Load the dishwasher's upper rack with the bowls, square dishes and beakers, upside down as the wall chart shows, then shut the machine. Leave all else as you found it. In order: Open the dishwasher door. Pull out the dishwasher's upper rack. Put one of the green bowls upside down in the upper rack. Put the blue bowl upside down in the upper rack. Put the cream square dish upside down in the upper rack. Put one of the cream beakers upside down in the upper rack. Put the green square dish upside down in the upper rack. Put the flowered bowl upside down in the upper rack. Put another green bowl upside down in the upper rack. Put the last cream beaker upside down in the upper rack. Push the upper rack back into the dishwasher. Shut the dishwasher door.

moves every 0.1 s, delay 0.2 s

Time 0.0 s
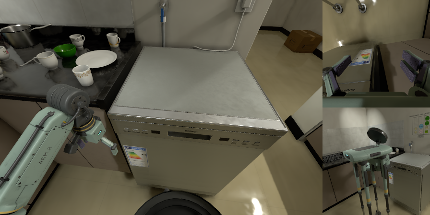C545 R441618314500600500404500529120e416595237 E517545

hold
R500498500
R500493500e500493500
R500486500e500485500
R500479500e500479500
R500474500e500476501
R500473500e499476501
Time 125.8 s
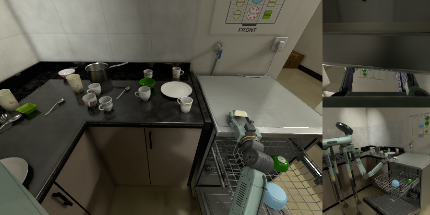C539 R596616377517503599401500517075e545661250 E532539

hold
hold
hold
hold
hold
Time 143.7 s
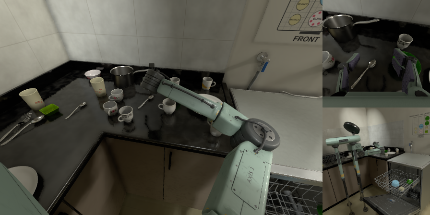C539 R482590414494551586600499508086e559578317 E532539

R446496505504497501500
R445496505504497501500
R446497504503498501500
R444496504503497501500
R445496503503497501500
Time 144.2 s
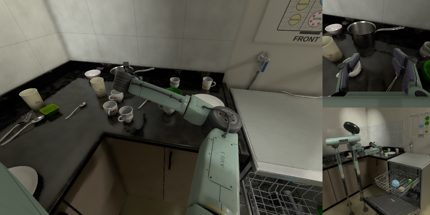C539 R453588417490545589599499512086e538577328 E532539

R446497502504497500500e456494510
R446497500504498501500
R446496499503498501500
R450497499502498501500
R458498499502498501500
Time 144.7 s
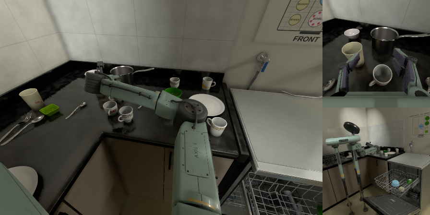C539 R421586418485540590599499516086e514575333 E532539

R470499498502498501500
R480499499
R491499500
R498500500
hold
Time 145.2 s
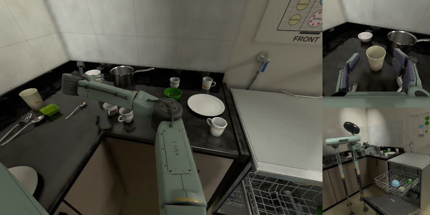C539 R406585418483538591598500519086e501575333 E532539

hold
R500500500
hold
hold
R500500499
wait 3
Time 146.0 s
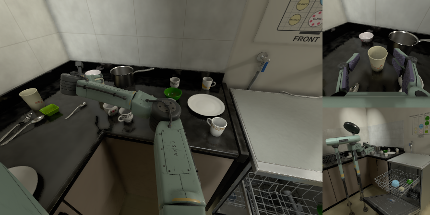C539 R406585417483538591598500519086e502575333 E532539

R500505503
R500511506
R499521511
R498528515
R498533519
R498533520
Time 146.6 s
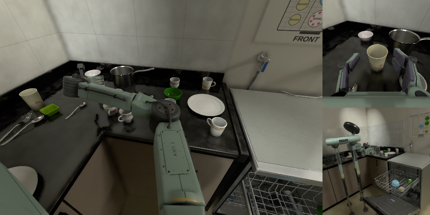C539 R406591421483538591598500519086e500579333 E532539

R498528519
R498522518
R498515515
R498510511501500500477
R498505507
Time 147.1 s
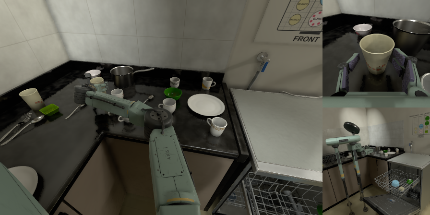C539 R405607432483538591598500519086e494586332 E532539

R500503503500500500500
R500501501
hold
R499500500
hold
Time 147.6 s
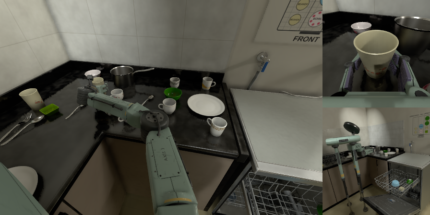C539 R404608434483537591598500519067e493586332 E532539

R500500500500500500495
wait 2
R500498500
R500492500
R500484500
R500477500
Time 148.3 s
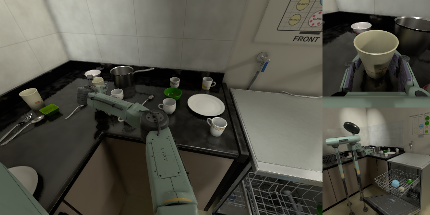C539 R404606434483537591598500519067e493586332 E532539

R500475500e499484501
R500479499
R500484500
R500492500
hold
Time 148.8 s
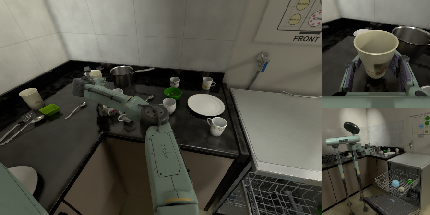C539 R404596433483538591598500519067e493580332 E532539

hold
hold
R506500501
R515500503500501500500
R528499505500502500500
R538499507500502500500
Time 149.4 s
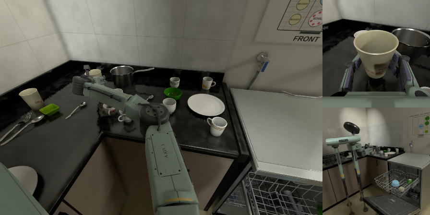C539 R406595434483537591598500518067e495579332 E532539

R549499508500503500500
R553500507500504500500
R555499506500504500500
R557499505500504500500
R556499503499504500500e544499493
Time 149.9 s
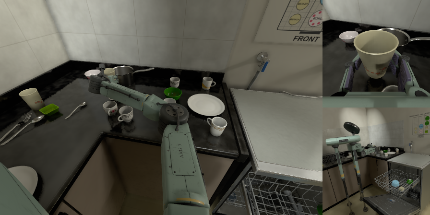C539 R432595437488537592599500512067e515581333 E532539

R556500501499504500500e542498492
R555499500500504500500e541498490
R555500498500504500500
R556498496500504500500
R555498495500504500500
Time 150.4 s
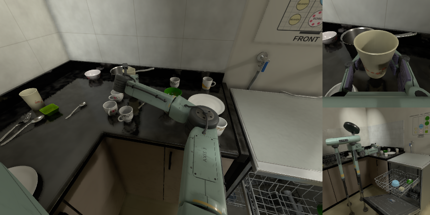C539 R459594438494537593600500506067e538580328 E532539

R556499493500504500500
R555499491500504500500
R554499489500504500500
R555499488499505500500
R554499486499504500500
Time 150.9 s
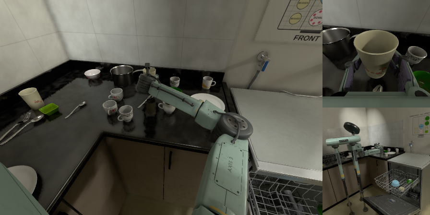C539 R488593434501537593600500499067e559581318 E532539

R554499484500504500500
R553499482500504500500
R553498481500505500500
R552498478500505500500
R550499477500504500500
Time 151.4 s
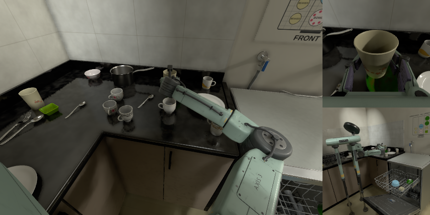C539 R517592425507537592600500492067e576583302 E532539

R550499475500504499500
R549499474499505500500
R548499471499505500500
R545499471500504500500
R542499472500504500500
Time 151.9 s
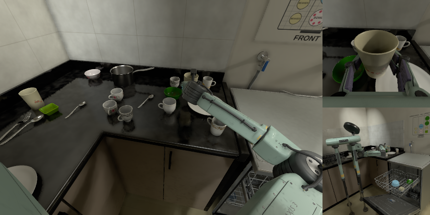C539 R543592412515537591599500484067e589583282 E532539

R536499475500504500500
R526499481500503500500
R517500488500502500500
R508500494
R503500498
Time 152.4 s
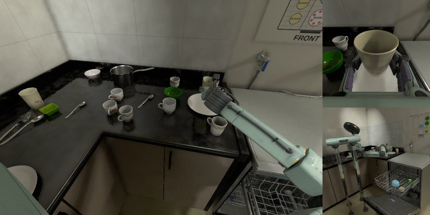C539 R561591399521537591597500478067e595584267 E532539

hold
hold
B499500499
B495497491
B487493476
R500499499500500500500 B479489460
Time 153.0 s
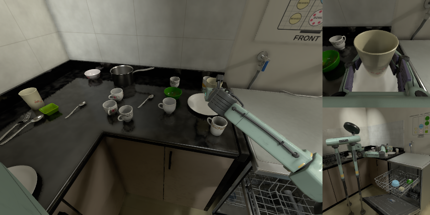C539 R563591398521537590597500477067e595584265 E532539

B471485446
B466483437
B464482433
R500498499 B466483436
B469485442
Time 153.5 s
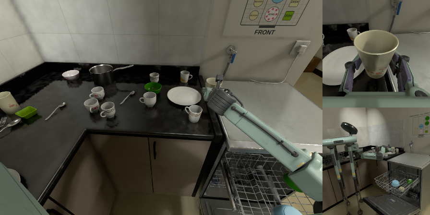C539 R563591398521537590597500477067e595584266 E532539

B475488453
B483491467
B492496484
hold
hold
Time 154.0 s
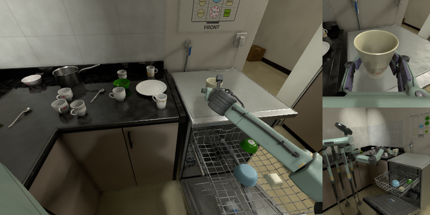C539 R563591398521537590597500477067e595584266 E532539

hold
hold
hold
hold
R500500500502501505500
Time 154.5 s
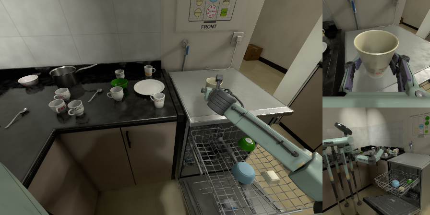C539 R563591398521537590597500477067e595584266 E532539

R500501499505503511500
R500502498510505519500
R500502498513507526500
R500502498516508533500
R500502498517508536500
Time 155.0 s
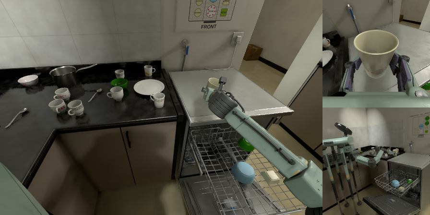C539 R562592397518531593592529472067e594598265 E532539

R500503497518507539500
R500503497518506540500
R501502497517504540500
R500501497516502539500
R500500497515500540500
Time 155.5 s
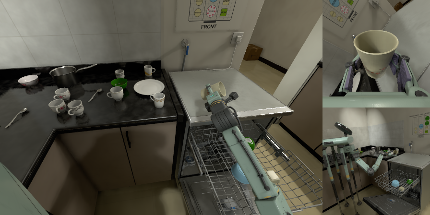C539 R563593396514513598546587482067e579631262 E532539

R499499497515499540500
R499499497514497540500
R500500497514496540500
R500500497514494540500
R500500497513493540500
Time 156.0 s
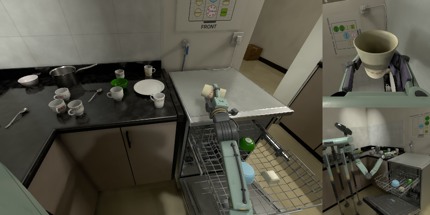C539 R563593394508494599474596508067e559651261 E532539

R500500497512491539500
R500502497512490539500
R500504497511488539500
R500506497510487538500
R500509497510487536500
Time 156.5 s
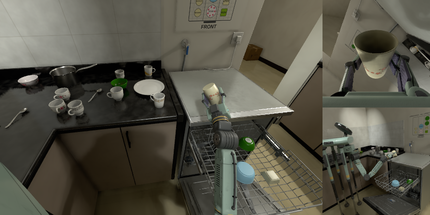C539 R563594393502475597415550515067e546659260 E532539

R500513498508488530500
R500517498506491522500
R500520498504494514500
R500521500502497506500
R500520500
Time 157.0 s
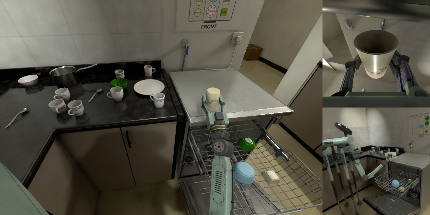C539 R562601391500463593400502501067e542662255 E532539

R500515500
R500510500
R499505500
hold
R500500500
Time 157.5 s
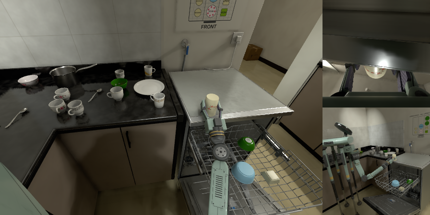C539 R562608391499462593400501500067e538663254 E532539

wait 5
R500500501
hold
hold
hold
R500500500500500501519
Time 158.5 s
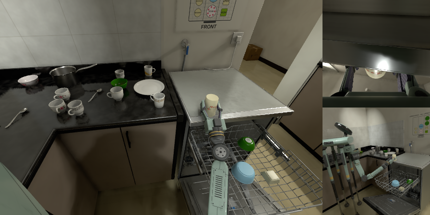C539 R562608392499462593400501500067e538663254 E532539

hold
hold
hold
hold
hold
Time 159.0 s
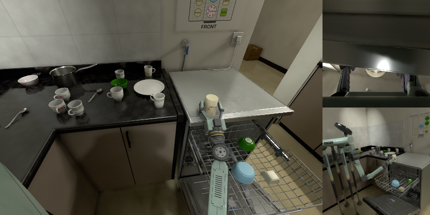C539 R563608392500462593400500500086e538663254 E532539

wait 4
R500498497499500498500e506498496
R500495492498501496500e507498492
R500491484497503492500e502501488
R499486476496505488500
R500482471494506482500
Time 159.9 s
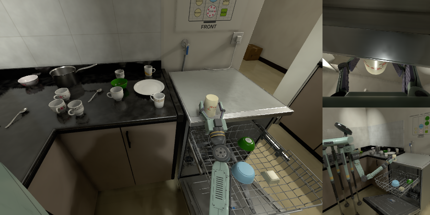C539 R562606387499465594400508502086e540663251 E532539

R500481471491506477500
R501482476489506471500
R500484484487505465500
R499486492486504460500
R499487497485503457500e562467494
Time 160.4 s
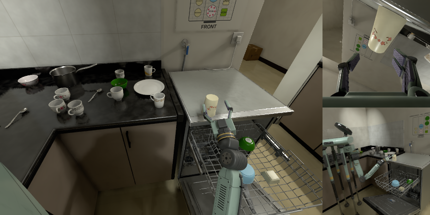C539 R562596375497485599418557506086e542663246 E532539

R499487499483503454500
R499488500483503455500
R499488500483501454500
R499489501484499454500
R499493503484495457500
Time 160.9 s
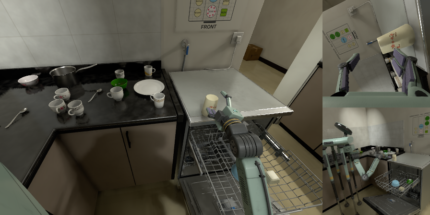C539 R562591374501515599480597486086e574640246 E532539

R499496506483490458500
R499499508482486459500
R498501510480482460500
R498503511479480461500
R499502511479479462500
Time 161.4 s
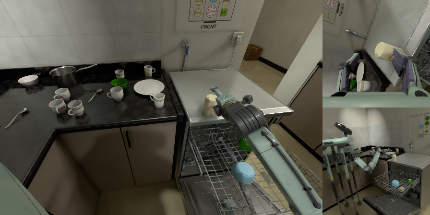C539 R561589378504543590557573462086e595602249 E532539

R500502510480479462500
R499502509482482466500
R499502508486486473500
R500501506490490481500
R500501503494494489500
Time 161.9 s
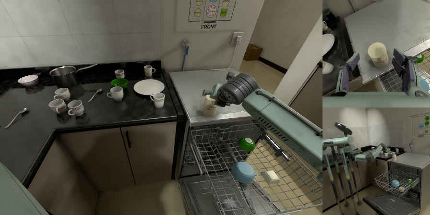C539 R561590383512567573596511475086e596570261 E532539

hold
hold
hold
R501504503
R501508506
R502514510
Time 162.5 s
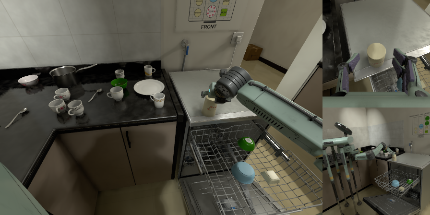C539 R561591384515569571598500480086e595567263 E532539

R503519513
R503522514
R503522514e498507509
R502517511e499504505
R502512507500500500476e499506505
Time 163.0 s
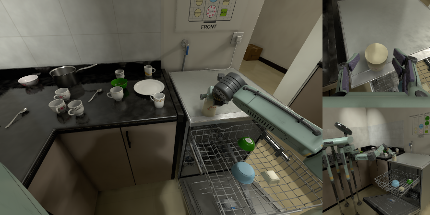C539 R562600390515569570598500480086e594571268 E532539

R501507504
R500504502
R500502500
hold
hold
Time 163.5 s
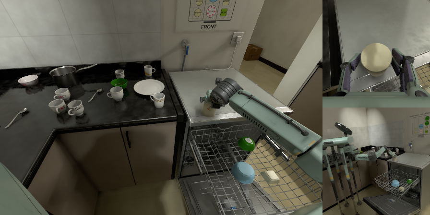C539 R563605393514570570598500480067e594573270 E532539

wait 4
R500499500
R500495500
R500490500
R500485500
R499483500
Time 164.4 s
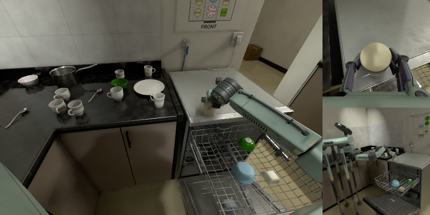C539 R563603393515569570598500480065e594572269 E532539

R500484500
R500488500
R500494500
hold
hold
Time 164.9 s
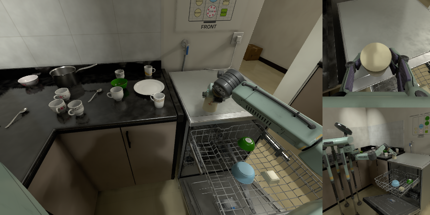C539 R563596393515570570598500480065e593569270 E532539

R502500494
R504501485500501500500
R506501473500503501500
R508502463499504502500
R510503455499505502500e508501459
R512505450499506502500e506501455
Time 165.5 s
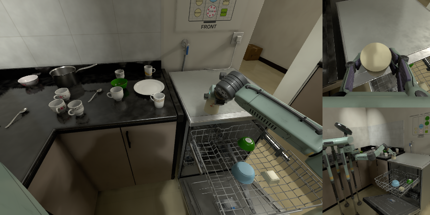C539 R564596385516570570597501477065e596570261 E532539

R512509449499506503500e504505452
R512514451499506503500
R511523457498506503500
R511532463498506502500
R512540466498506502500
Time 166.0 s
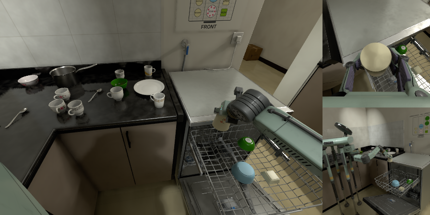C539 R571603357521571567594505466065e598574236 E532539

R512544469499506503500
R512546470499506503500
R511546470499506502500
R511545470498506502500
R511545471499506502500
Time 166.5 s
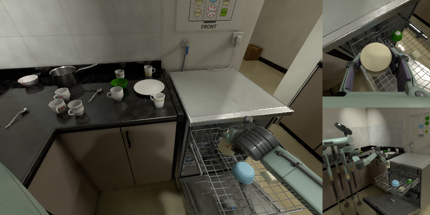C539 R577625340525573563589508455065e594589217 E532539

R510546475499505502500
R508547480499504502500
R505547487499503501500
R503548492
R501546496
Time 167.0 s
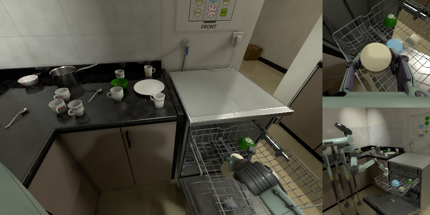C539 R582647329527575561585511449065e586602204 E532539

R500541498e490523498
R499536499e491521500
R500530500e493517501
R501524500e494513501
R500518500
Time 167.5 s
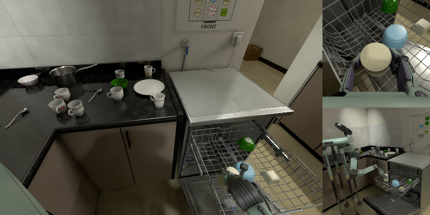C539 R582671328528575560585510448065e581614202 E532539

R500512499
R500508500
R500504500
hold
hold
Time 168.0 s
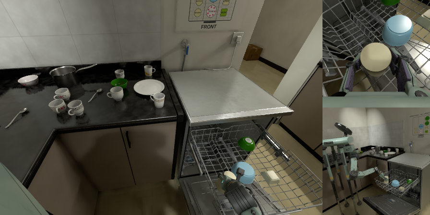C539 R582677328528575560585510448065e579617203 E532539

R500500500500500501514
hold
hold
hold
hold
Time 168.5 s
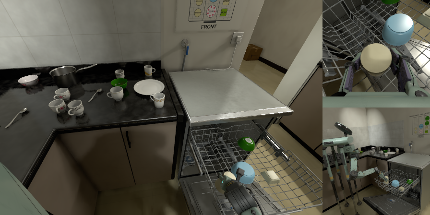C539 R582677328527575560585511448079e579617203 E532539

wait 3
R500499500
R500498499
R500496499
R499490498
R498483496
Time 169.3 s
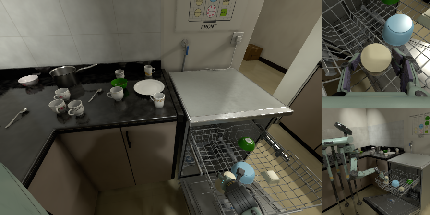C539 R582676328527575560585511448079e580616202 E532539

R498473495e503487495
R499464496e505483496
R499456499e509477500
R501452503500500499521e513472505
R503451510e516471512
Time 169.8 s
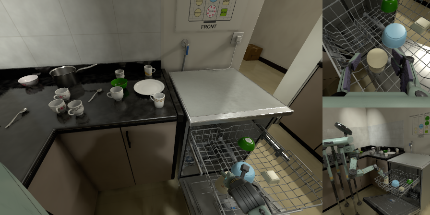C539 R581658326527575560585511448079e582608200 E532539

R505451517501499499500e516474518
R507453525501498498500e518475524
R507455531502498497500e517479531
R505457536503497496500e516480534
R503459538504497496500
